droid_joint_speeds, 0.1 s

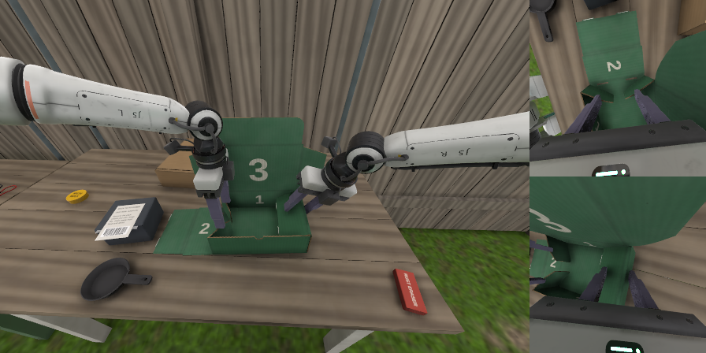R joints 116 36 -125 107 -81 41 -118, 507 -89 71, 27 34 -90, 11 -94 -33, 51. L joints 118 24 -124 94 -64 69 -32, 480 123 87, 1 0 -100, 100 1 1, 79. Torso joints 289. Base. Camera 154 0 470, 78 1 -62, 2 -100 0

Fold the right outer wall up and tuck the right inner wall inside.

[0.19, -0.81, -0.39, 0.48, -2.02, 0.45, 2.44, 0.61, 0.00, -0.01, 0.00, 0.00, 0.00, 0.00, 0.00, 0.38, 0.000, 0.000, 0.000, 0.00]
